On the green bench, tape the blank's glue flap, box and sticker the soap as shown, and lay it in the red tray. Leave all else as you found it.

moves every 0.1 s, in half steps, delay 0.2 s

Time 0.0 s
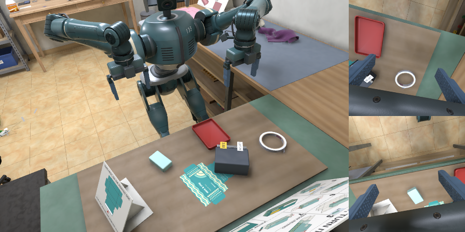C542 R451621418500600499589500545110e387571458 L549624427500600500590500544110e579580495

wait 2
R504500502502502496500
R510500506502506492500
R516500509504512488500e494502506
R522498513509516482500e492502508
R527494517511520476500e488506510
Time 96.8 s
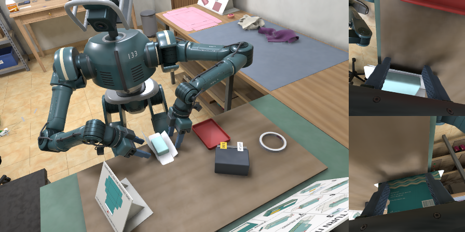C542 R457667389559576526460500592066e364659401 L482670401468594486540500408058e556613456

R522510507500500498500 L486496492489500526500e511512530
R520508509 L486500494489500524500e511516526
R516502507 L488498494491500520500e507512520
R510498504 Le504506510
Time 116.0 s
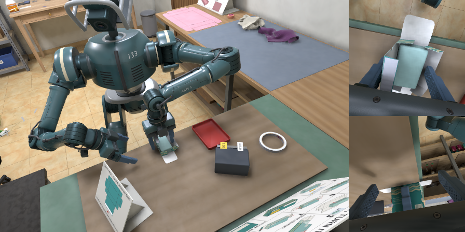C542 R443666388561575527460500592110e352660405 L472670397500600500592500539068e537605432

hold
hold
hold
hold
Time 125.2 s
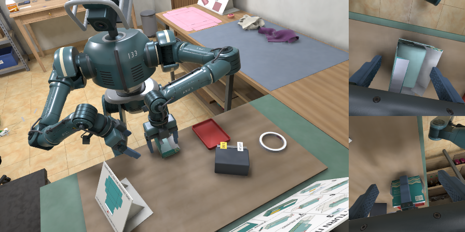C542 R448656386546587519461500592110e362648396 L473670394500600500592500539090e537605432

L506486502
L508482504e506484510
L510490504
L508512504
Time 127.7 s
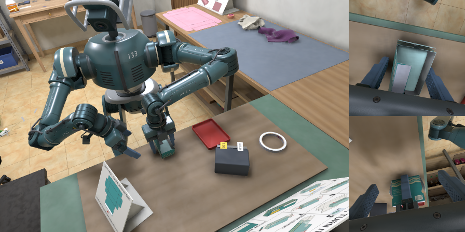C542 R448656386546587519461500592110e362648396 L473672394504600501592496539066e535605430

hold
hold
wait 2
L500500500500500500495
hold
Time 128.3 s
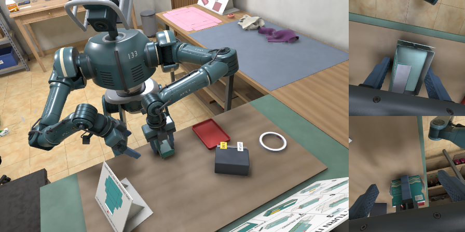C542 R448656386546587519461500592110e362648396 L473672394504600501592496539061e535605430

L500500500500500500495
hold
L500500500500500500495
hold
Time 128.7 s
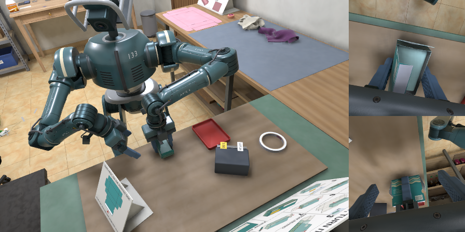C542 R448656386546587519461500592110e362648396 L473672394504600501592496539051e535605430

hold
hold
L500500500500500500495
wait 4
R500500500500500500460 L500500500500500500540
R500500500500500500460 L500500500500500500540
R500500500500500500460 L500500500500500500540
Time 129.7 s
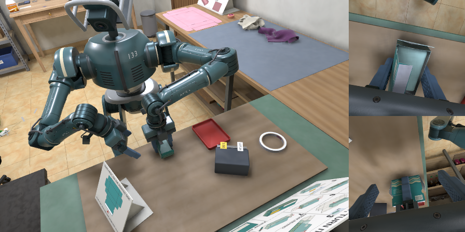C542 R448656386546587519461500592110e362648396 L473672394504600501592496539049e535605430

R500500500500500500463 L500500500500500500540
L500500500500500500540
L500500500500500500533
hold
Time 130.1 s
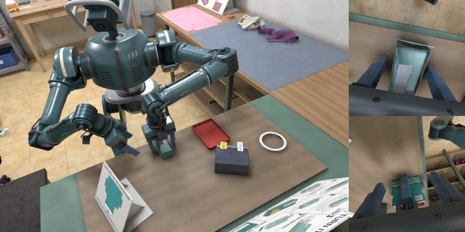C542 R448656386546587519461500592079e362648396 L473672394504600501592496539077e535605430

hold
hold
hold
L500492500500500502500
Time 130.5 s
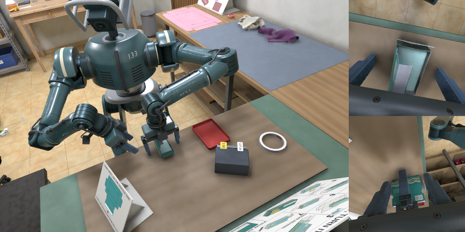C542 R448656386546587519461500592060e362648396 L473672394504600501592496539110e535605430

L500476500
L498458500498500502500
L498442500498500504500
L500438500498506504500e504472512
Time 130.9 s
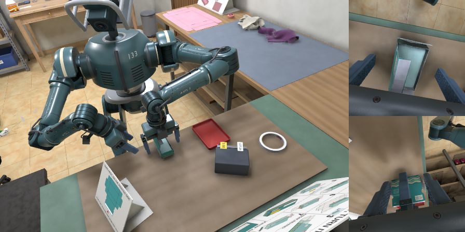C542 R448656386546587519461500592060e362648396 L473669394503600501592497539110e535604431

L500444498498516504500e504474512
L500458500496530504500e504484510
L504474500496548502500e510496510
R500500500 L506482500494562502500e514502512
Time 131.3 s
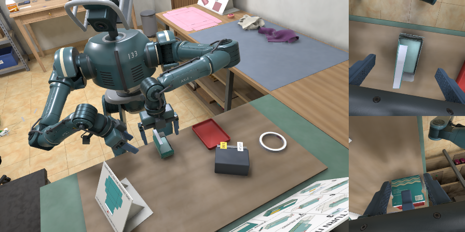C542 R448656386546587519461500592060e362649396 L472657394500600499595501531110e537599433

L504486500492570504500e514506512
L504484502490574504500
L506484502490574504500
R508498502498500506500 L512494504488572508500
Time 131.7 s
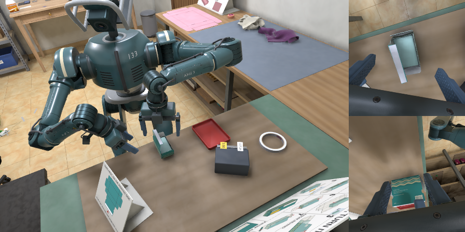C542 R448656386546587520461500592060e362649396 L473653394496600495599504485110e539599436

R524494505491500518500e537462481 L520510509482572513500
R538488507487500528500e553438474 L530522511477570517500
R544484508487500532500e563422474 L532524513475568519500
R544484508487500532500e569418480 L526528513475564523500
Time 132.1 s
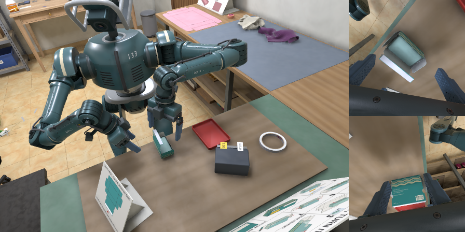C542 R451655386539591516461500592060e365645394 L476652395484598488577505436110e546603442

R544484508487500532500e572418489 L522534511475556525500
R552488512487500530500e578410497 L514540506475538529500
R563490520487500528500e588410509 L500548502477518535500e526542567
R569496526489502522500e593434519 L492548498483506535500
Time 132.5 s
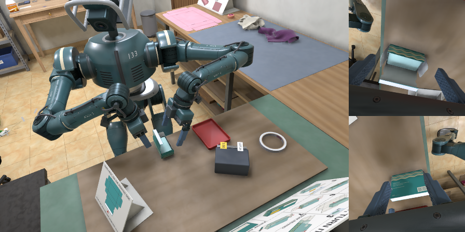C542 R460652388516598508461499592060e380629390 L482659397460590483543501410110e556613457

R569506528491500518500e587450527 L488540496489500528500e509522528
R551522520494500510500e561470524 L486532494493498516500e500526510
R524534509498500504500e528496511 L484524493496500510500
R504528502e504508500 L486508494
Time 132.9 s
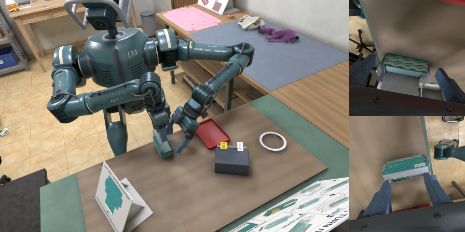C542 R475653393500600500461500592060e399613393 L480668397441577475538500408110e560620468

Re496510498 L492504498
R500504500
hold
L500500500
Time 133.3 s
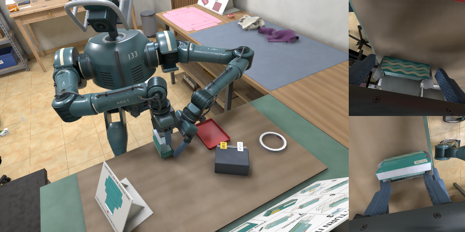C542 R476657394500600500461500592060e402613395 L478670396438574474538500408110e560623467

R500510500500500500484 L506500502
R498532500 L518500507
R498542500 L524500509
R500536500 L526500509
R500524502 L518500509
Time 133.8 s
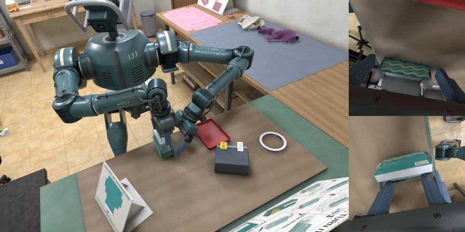C542 R476660394500600500461500592047e402615394 L479670397438574474538500408110e560623469

R502514502 L510500504500498500500
R506508502
R508504502 L500500500
R506500502
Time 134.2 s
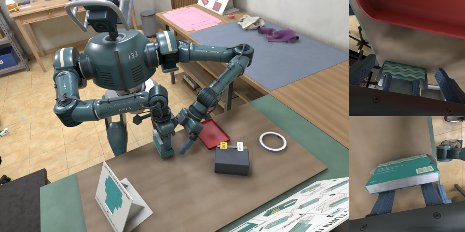C542 R476666394500600500461500592044e402618394 L483670398438574474539500408110e561623473

hold
hold
R500500500
hold
